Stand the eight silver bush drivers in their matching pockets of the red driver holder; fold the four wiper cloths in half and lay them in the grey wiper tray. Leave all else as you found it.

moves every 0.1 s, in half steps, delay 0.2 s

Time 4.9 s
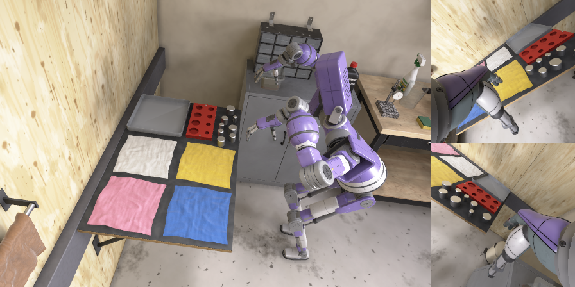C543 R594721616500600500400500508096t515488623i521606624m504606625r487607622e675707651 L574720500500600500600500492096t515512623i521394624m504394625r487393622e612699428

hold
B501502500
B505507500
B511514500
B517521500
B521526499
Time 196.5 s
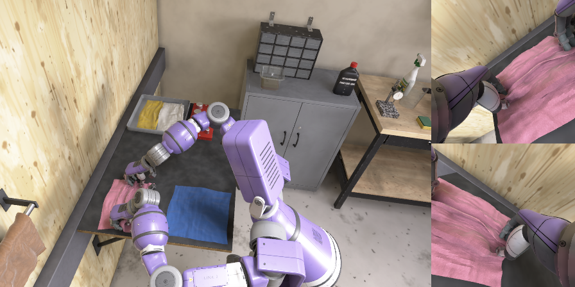C543 R439766460500600500401500514023t515528624i521565625m504566624r488561622e522695500 L437766411500600500600500491009t515465624i521442625m504439625r488447622e487727338

Rt500501500 Lt500499500i500501500m500502500
Rt501505499i500497500m500498500 Lt501495498i500503499m500504499
Rt501510498i500494499m500497499 Lt501490497i500506498m500505499
Rt501513497i500493498m500496499 Lt501487495i500507497m500506498
Ri500494498m500496499r500499500 Lt501490497
Rt500507498i500496499m500497499r500498500
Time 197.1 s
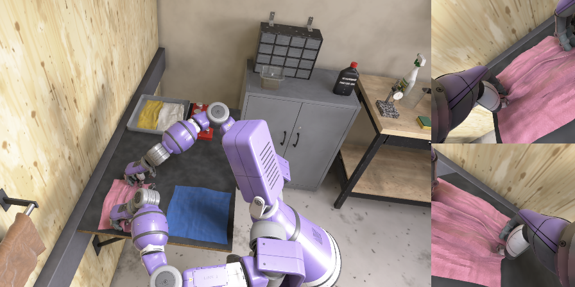C543 R439766460500600500401500514011t516536622i521560624m504563624r488561622e522695500 L437766411500600500600500491002t516459622i521444625m504441625r488447622e487727338

Ri500497500m500498500r500497500
Rm500498500
Rt500502500i500498500m500498500r500498500 Lr500501500
Ri500497500m500497500r500498500
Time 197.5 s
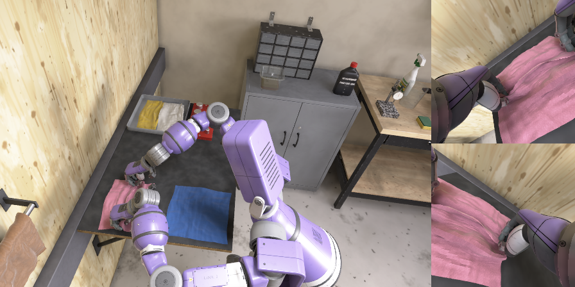C543 R439766459500600500401500514000t516543620i521556623m504560624r488558622e522695500 L437766411500600500600500491001t516458622i521444625m504442625r488447622e487727338

Rt500502500
Rt500503500m500497500r500498500
Ri500497499r500497500
Rt500504499i500496499m500497499
Rm500497499r500498500 Li499507498
R500498500t501504499i500496499m500497499r500498500 L500504500
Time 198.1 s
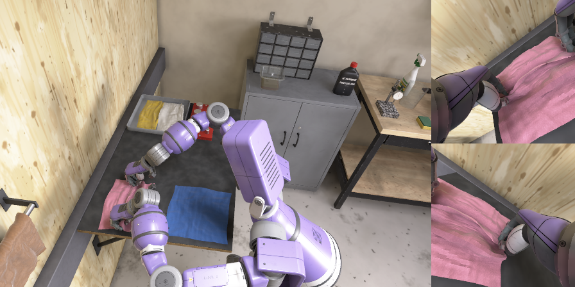C543 R439766459500600500401500514000t516544621i521554624m504557624r488554622e522695500 L437766411500600500600500491001t516458622i521444625m504442625r488447622e487727338

R500496500m500497499 L500500500
R500492500 L498496498m500504499
R500490500500498500500t501504499i499496499m500498500 L498492498502500498500
R502486500t501505498r500499500 L498486500
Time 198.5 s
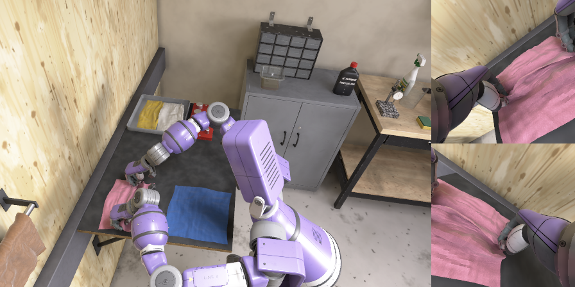C543 R439765460500600500401500514000t516545621i521554624m504555624r488553622e522695500 L437765411500600499600500491000t516459623i520444625m504444624r488448622e487727338

R502486500i499495498 L498484500t501491497i500507498r500501500
R500484500500498500500i500494498m500498500r500498500 L498482502
R500484500 L498482500
R500484500500498500500t500495503i500500501m500499501r500496499 L498484500i500508497m500502499
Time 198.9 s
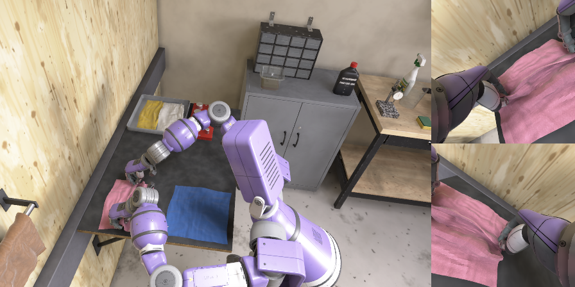C543 R440762460500600500401500513000t515545621i520554624m504554624r488552622e523694500 L437763411501600500600499491000t516459623i521444625m504445624r488448622e487726338

Rt500496503i500498501m500498501r500500499
Rt500498503i500497501
R500500502t500501501i500497500m500500501r500502500 L500500500
Rt501506498i500495498m500498499
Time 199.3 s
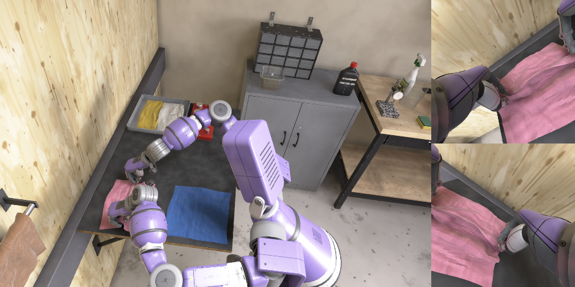C543 R440760459500600500401500512000t515541624i521553626m504551625r488550621e524693500 L437760411501600500600499491000t516459623i522444625m504445624r488448622e487725339

Rt501512496i499492497m501496499
hold
R500496500t501503499i500496499m500499500
R500492498
R500488496t501499500i500500499m500503500r500504501
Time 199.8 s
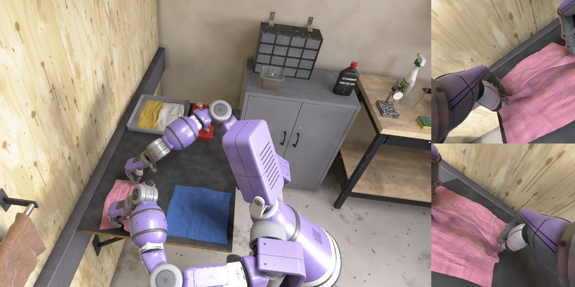C543 R440760460500600500401500512000t514543624i521552626m504550625r488551621e524693500 L437760411501600500600499491000t516459623i522444625m504445624r488448622e487725339

R498490492t500490501i500510501m500512501r500509500
R499492490t500482501i500517500m500515501r500519501
R497496488t500482500i500516500m500517500r500514500e492508498
R497500488i500512499m500512499r500509500e492512500
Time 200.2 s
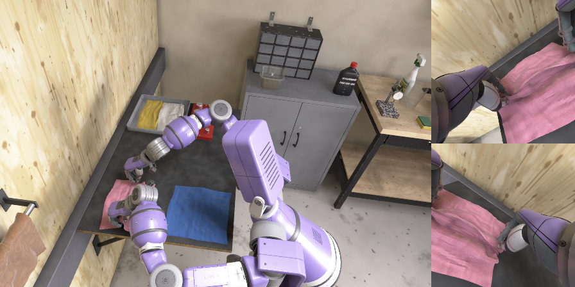C543 R440757458500600500401500512010t515534625i521560626m504560626r488560622e524692499 L437760411501600500600499491000t516459623i522444625m504445624r488448622e487725339

R497502490r500505499e492512500
R496500492m500503500e496506500
Rr500503500
hold
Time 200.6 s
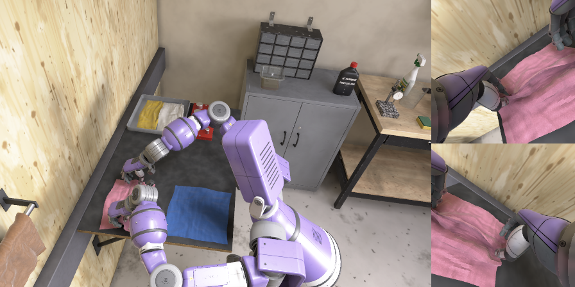C543 R439757456500600500401500512034t515523624i521571625m504571625r488570621e522694499 L437760411501600500600499491000t516459623i522444625m504445624r488448622e487725339

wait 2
R500504500
R500508500
R500514500
R500518500
R500520500
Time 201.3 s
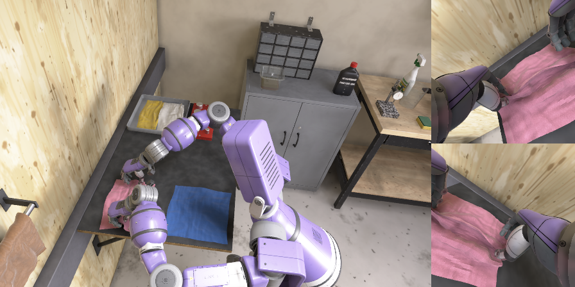C543 R439758456500600500401500512034t515522624i521572625m504572625r488572622e522695499 L437760411501600500600499491000t516459623i522444625m504445624r488448622e487725339

R500520500
R502522500
R502520500
R500516500
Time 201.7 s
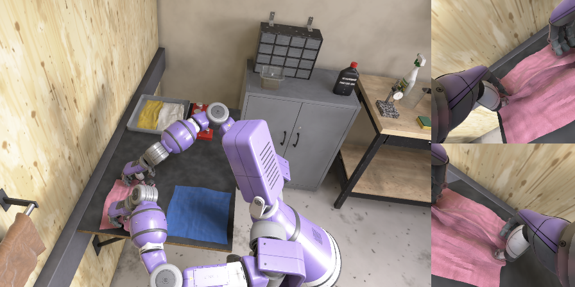C543 R439762456500600500401500512034t515522624i521572625m504572625r488572622e521696499 L437760411501600500600499491000t516459623i522444625m504445624r488448622e487725339

R500510500
R500506500
hold
hold
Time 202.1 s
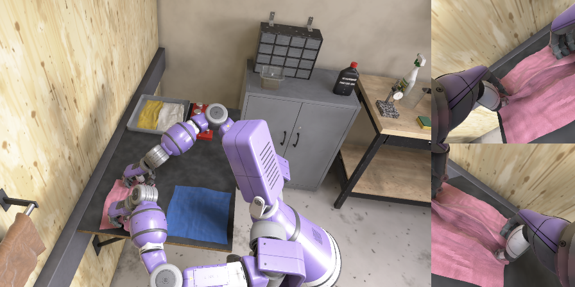C543 R439765456500600500401500512034t515522624i521572625m504572625r488572622e520697499 L437760411501600500600499491000t516459623i522444625m504445624r488448622e487725339

Rt500503500i500498500m500497500r500497500
Rt500505500i500496500m500495500r500495500
Rt500505500i500496500m500495500r500495500
Rt500505500i500495500m500494500r500495500
Rt500505500i500495500m500494500r500495500
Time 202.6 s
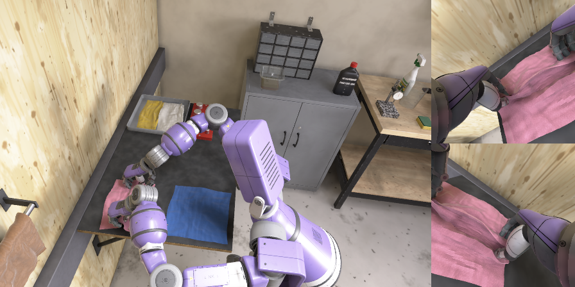C543 R439766456500600500401500512027t515526624i521568625m504568626r488567622e520697499 L437760411501600500600499491000t516459623i522444625m504445624r488448622e487725339

Rt500505500m500494500r500495500
Rt500505500i500495500m500494500r500495500
Rt500505500i500495500m500494500r500495500
Rt500505500i500495500m500494499r500495500
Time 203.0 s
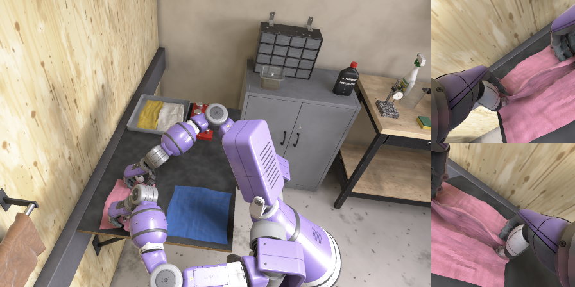C543 R439765456500600500401500512017t515530625i521563625m504562626r488562622e520697499 L437760411501600500600499491000t516459623i522444625m504445624r488448622e487725339

Rt500506500i500495500m500493499r500495500
Rt500506499i500495500m500494499r500495500
Rt500507499i500495500m500495500r500495500
Rt500508499i500494500m500494500r500495500
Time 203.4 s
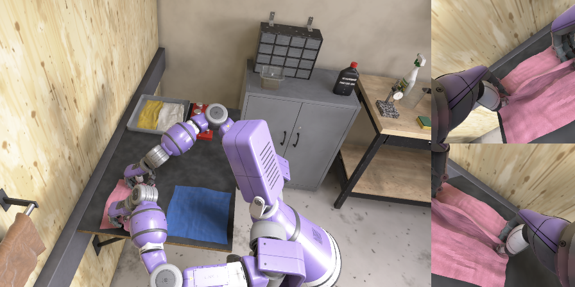C543 R439765456500600500401500512007t515534625i521557626m504556626r488556622e520697499 L437760411501600500600499491000t516459623i522444625m504445624r488448622e487725339

Rt500504499i499494499m500494499r500495500
Rt500502499i499493499m500493499r500494500
Ri499492498m500498499
Rt499505499i500494499m500498499
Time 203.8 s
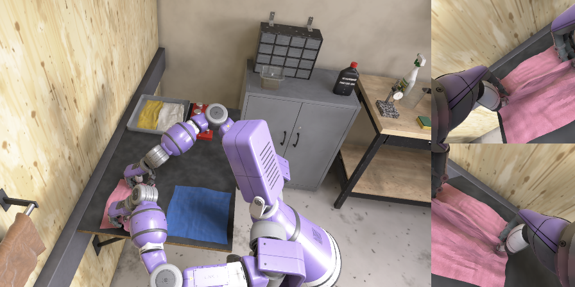C543 R439765456500600500401500512003t516535625i521553626m504552626r488549622e520697499 L437760411501600500600499491000t516459623i522444625m504445624r488448622e487725339

Rt500511497m501496498
Rt500516495i499494497m501495497
R500502500t501520493i499492496m501494497
hold
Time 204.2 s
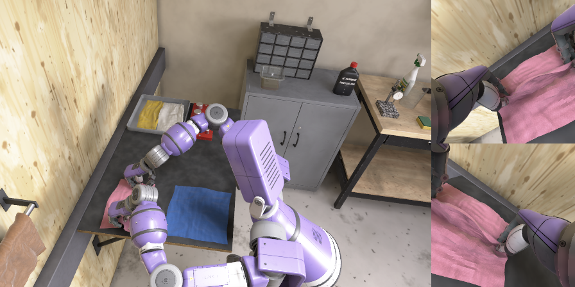C543 R439765456500600500401500512001t516535625i521550625m504551626r488547622e520697499 L437760411501600500600499491000t516459623i522444625m504445624r488448622e487725339

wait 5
R500498500 L500498500
R500496500 L500496500
R500492500 L500494500
R500486500 L498492500
R500482500 L498488500500500502500
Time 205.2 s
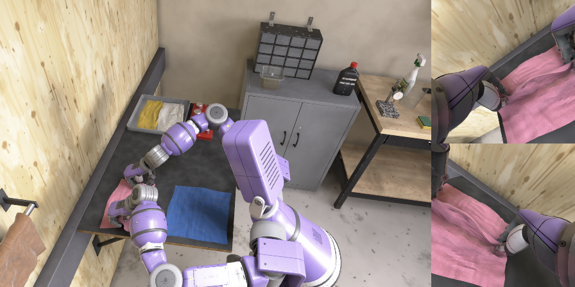C543 R439765456500600500401500512000t516535625i521550625m504551626r488547622e521697499 L437760411501600500600499491000t516459623i522444625m504445624r488448622e487724339

R500480500500498502500 L500486500
R500480500 L500486498
R500478500500498500500 L498486498
R500478500 L498486500
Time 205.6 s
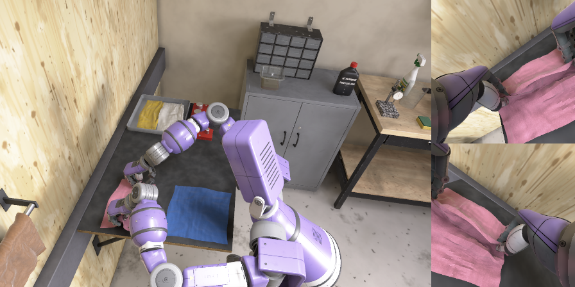C543 R439761456499600500401499511000t516535625i521550625m504551626r488547622e522695499 L436757411500600500600500491000t516459623i522444625m504445624r488448622e487723339

R502478500500498500500 L498486500
R502478502 L498486500
R502478502 L498486500
R500478502 L500486500
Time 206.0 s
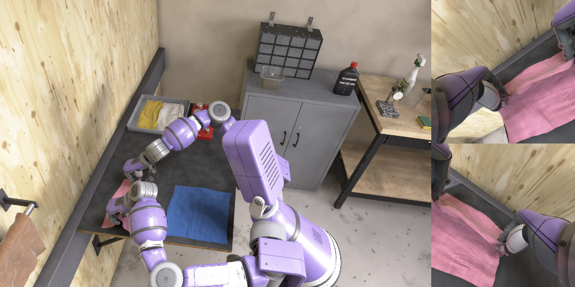C543 R439756456500600500400500510000t516535625i521550625m504551626r488547622e523694500 L436754411500600500600500491000t516459623i522444625m504445624r488448622e487722339

R500480502 L500486498
R502482504500498500500 L498488498
R502486504 L498490500
R500490502 L500492500
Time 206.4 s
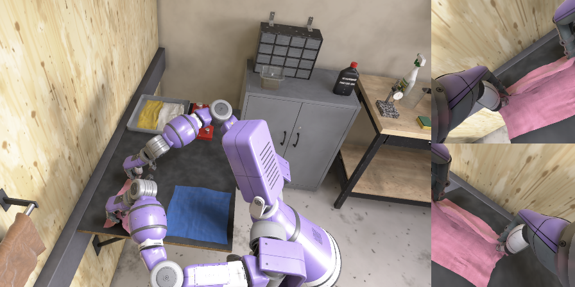C543 R439752457499600500400499509000t516535625i521550625m504551626r488547622e524692500 L436751411500600500600500491000t516459623i522444625m504445624r488448622e487720339

R500492500 L500494500
hold
hold
hold
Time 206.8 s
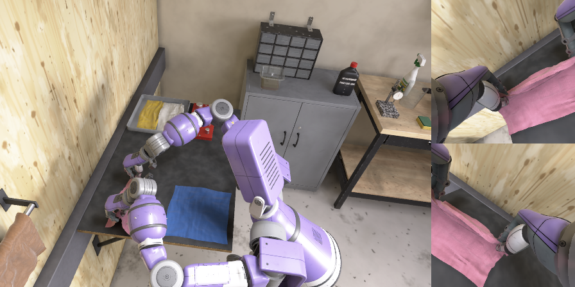C543 R440750457499600500400499509000t516535625i521550625m504551626r488547622e525691500 L436750411500600500600500491000t516459623i522444625m504445624r488448622e487720340

R500502502 L500502500
R500504500 L500504500
R500508500 L500508500
R502510500500502500500 L500508500
R502514500 L500510500
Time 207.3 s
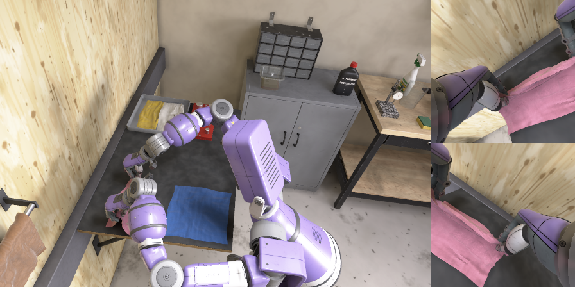C543 R440751457499600500400499509000t516535625i521550625m504551626r488547622e524692500 L436751411500600500600500491000t516459623i522444625m504445624r488448622e487720340

R502516500 L500510500
R502516500500502500500 L500512500
R502518502 L500512500
R502520500 L500514500498500500500
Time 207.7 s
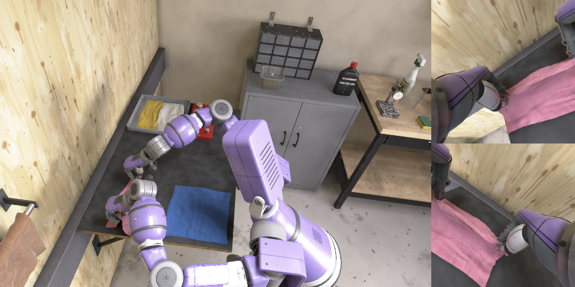C543 R440754457499600500401499510000t516535625i521550625m504551626r488547622e524692500 L436753411500600500600500491000t516459623i522444625m504445624r488448622e487721339

R502520500500502500500 L500514500
R502518500 L500516500
R502518500500502500500e496510502 L500516500
R502518500e496510502 L500514500
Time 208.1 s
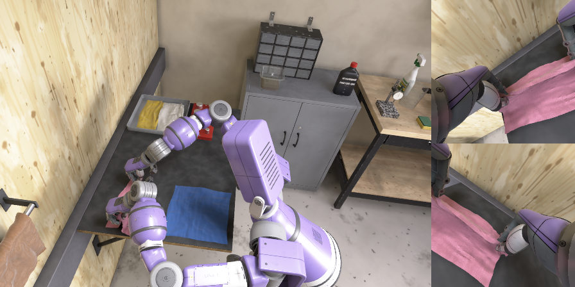C543 R440758457499600500401499512000t516535625i521550625m504551626r488547622e523694500 L436756411500600499600500491000t516459623i522444625m504445624r488448622e487723339

R502518500500502498500e496510502 L500512500
R502516500 L500512500
R502516500500502500500 L500512500
R502514500 L500510500
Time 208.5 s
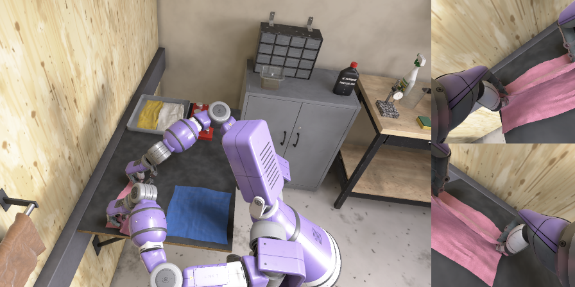C543 R441762457500600500401500513000t516535625i521550625m504551626r488547622e523696500 L436759411500600500600500491000t516459623i522444625m504445624r488448622e487725339

R502512500 L500508500
R500508500 L500506500
R500506500 L500506500
hold
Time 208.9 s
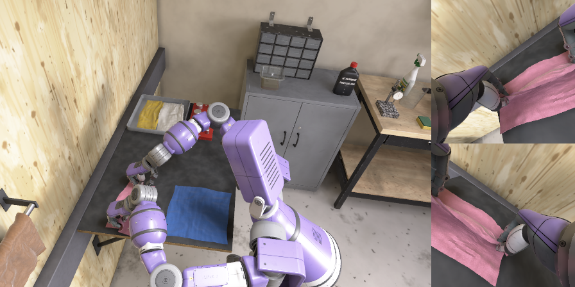C543 R441764457500600500401500513000t516535625i521550625m504551626r488547622e522696501 L436760411500600500600500491000t516459623i522444625m504445624r488448622e487726339

hold
hold
R494500502500502500500 L494500500e500492500
R486500503 L488502501
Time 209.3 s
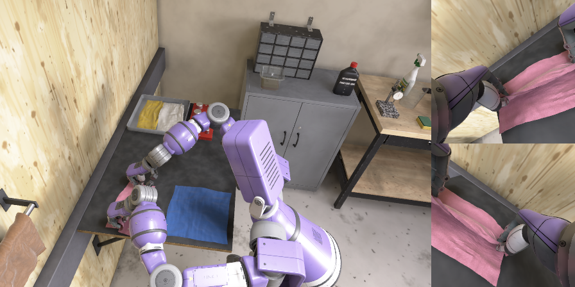C543 R441764457500600500401500513000t516535625i521550625m504551626r488547622e522697501 L436761411500600500600500491000t516459623i522444625m504445624r488448622e487726339

R480500503 L482506503
R478498505 L482510505
R478498505 L482508503502500500500
R482498503 L486506501
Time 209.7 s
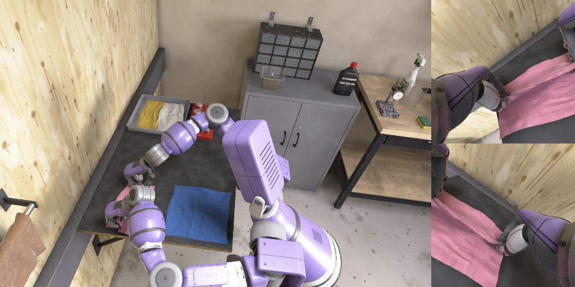C543 R438764457500600500401500514000t516535625i521550625m504551626r488547622e520697499 L433762412500600500600500491000t516459623i522444625m504445624r488448622e487725341

R490500501 L492502502
hold
hold
hold
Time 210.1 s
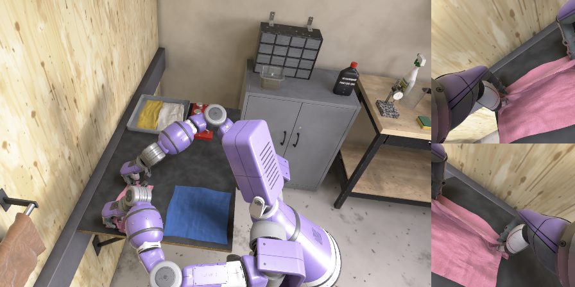C543 R435764458500600500401500514000t516535625i521550625m504551626r488547622e519697498 L431763412500600500600500491000t516459623i522444625m504445624r488448622e487726341

Ri499494498
Rt500514495i499497498m500499498r500504500 Lt500495498i499504498m501500500r499497500
Rt499503498i500508501m500506499r500508500 Lt499504501i499497500m500495501r499492500
Rt499496499i500511500m500512500r499519502 Lt499510501i500493500m500492501r500492499
Rt499494499i500514500m500512500r500514501 Lt499512502i500493501m500492501r500492500
Ri500513499r500508499 Lr500494500
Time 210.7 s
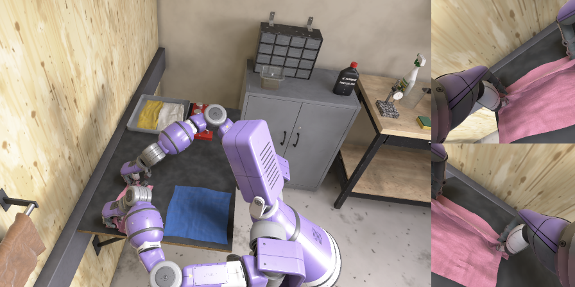C543 R435764458500600500401500514002t516536624i521552626m504554625r488552622e519697498 L431763412500600500600500491002t516460623i521443625m504442625r487444622e487726341

Rt500497500i500506499m500503500r500502498 Lt500504500i500498500m500499500
Ri500500499r500501499
Ri500498500r500501500
Rt500501500i501500500r500499500
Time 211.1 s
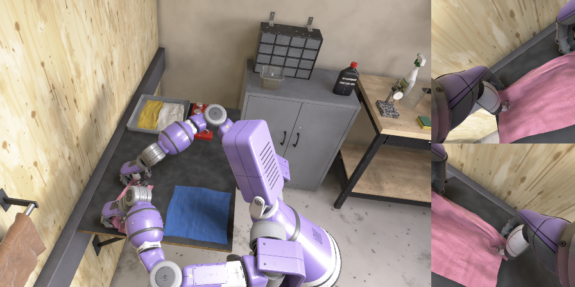C543 R435764458500600500401500514019t515530624i521565625m504564625r487564621e519697498 L431763412500600500600500491018t515470624i521437625m504437625r487437621e487726341

Rt500505499i500498500m500499500r500496500 Lt500499500
Rt501509498i500496499m500498499
Rt501507498r500497500
R500498500t500504499i500498499r500498500
R500490500t500500501 L500490500500500502500
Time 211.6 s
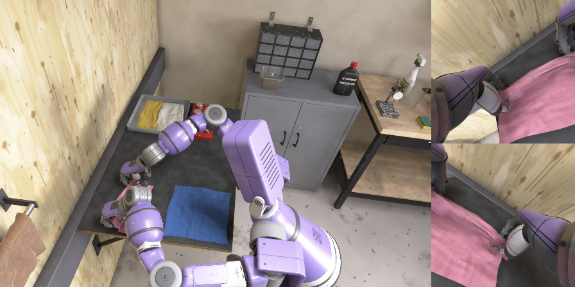C543 R435764458500600500401500514011t516536623i521561625m504563625r487560621e519697498 L431763412500600500600500491018t515470624i521437625m504437625r487436621e487726341

R500478500500500502500t499498501i500501500 L500478500500500504500t500504500i500496500m500496500r500496500
R500464500502500504500t500497501i500502501m500500501 L500466500500500506500t500509500i500491500m500491500r500491500
R502456500502500506500 L502460500500500508500t500515500i500486500m500486500r501489500
R502458498501500510500t500489502i500510502m500509502r500509502 L502458498501500510500t500517500i500483500m500484500r501488500
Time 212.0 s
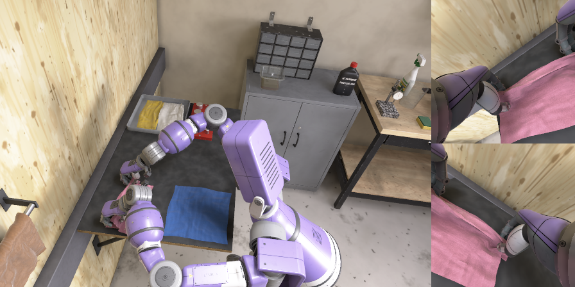C543 R435761458499600500401499514010t515537623i521561624m504562624r487559621e520695498 L431760412498600500600502491021t515471624i521435625m504435625r487434621e487724341

R502462500501498514500t499472503i500525502m500522502r500522503 L502464498501500514500t500518500i500482500m500482500r500486501
R502468500503498518500t499462501i500534500m500534500r500536501 L502472498501500518500t500519500i500482500m500482500r500483501
R504470500503498522500t500469499i500528499 L504474498503500522500t500518500i500486500m500483500r500483500
R504476500503498524500m500517498 L504476498503500524500i500489500r500485499e505488476
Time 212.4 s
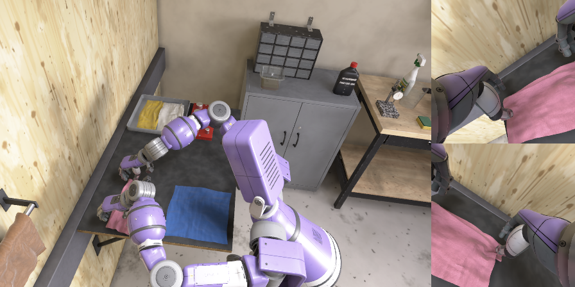C543 R435752458491600501401491513043t515519626i521578627m504576627r487573624e524692500 L431752412490599501599510491061t515491624i521414625m504415625r488418622e487722339

R504478500503498524500r500509498 L502478496502502526500m500494500e505490476
R504480500503498524500 L502482496502502526500e505498478
R504484500503498524500t500499500 L502488494503500522500
R502488500503498524500 L500490494503500522500
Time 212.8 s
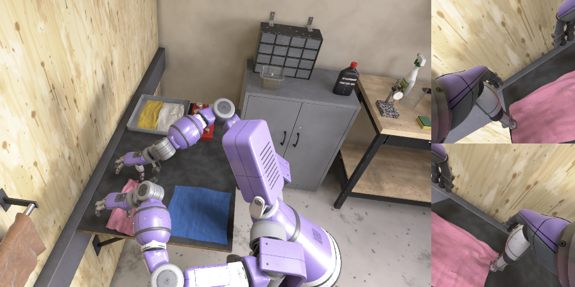C543 R435747458474596503404473512089t515495624i521599626m504599625r487598622e528692504 L431746411472596503595528491090t515506624i521401625m504401625r488401622e488720335

R502492500503498522500 L500492494501500520500
R502496500503500518500 L500496494501500518500
R502498500501500516500 L500498496501500516500
R502500500501500512500 L500500496501502512500
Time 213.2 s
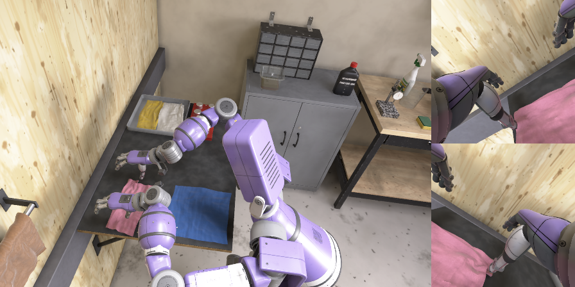C543 R435744458458591505410458510090t515494624i521599626m504599625r487600622e530695507 L430744410457590504590543491090t515506624i521400625m504401625r488401622e489722332

R500500502502500508500 L500500498502502508500
R500500500
R500500500500500502500
L500500500
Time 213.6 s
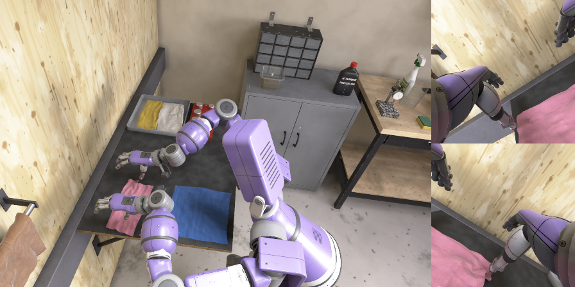C543 R435744458451587506414450509090t515494624i521599626m504599625r487600622e530697508 L430744409450587505586550491090t515506624i521400625m504401625r488401622e489723330

hold
hold
B495500500
B486500500
B475500500
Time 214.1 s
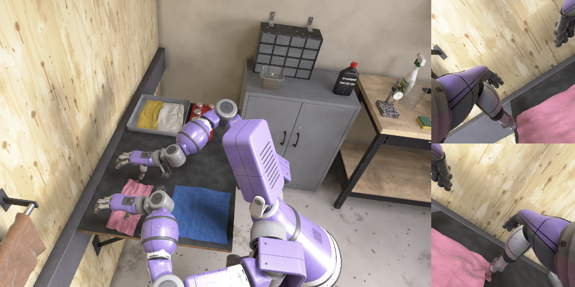C543 R435744458450587505414450509090t515494624i521599626m504599625r487600622e530697508 L430744409450587505586550491090t515506624i521400625m504401625r488401622e489723330

B465500499
B455500499
B448500499
B441500499
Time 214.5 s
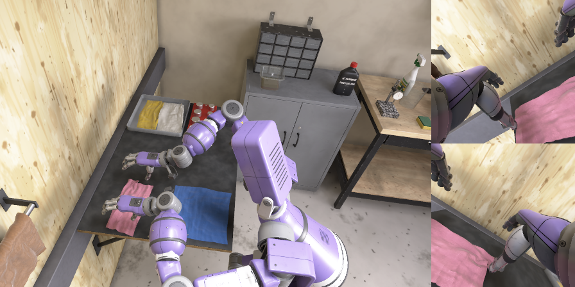C543 R447744457450587505414450510090t515494624i521599626m504599625r487600622e545697507 L441744409450587505586550491090t515506624i521400625m504401625r488401622e503723329

B436500499
B433500499
B430500499
B430500499
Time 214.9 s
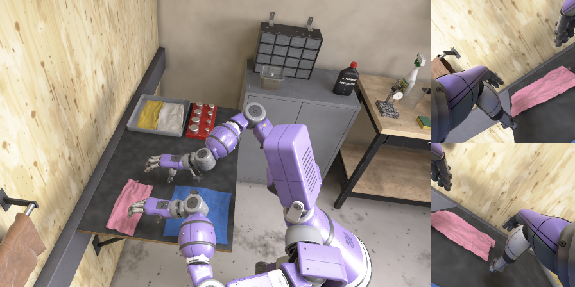C543 R472744456450587506414450510090t515494624i521599626m504599625r487600622e571697504 L467744407450587506586550491090t515506624i521400625m504401625r488401622e529723327

B431500499
B433500499
B438500499
B441500500
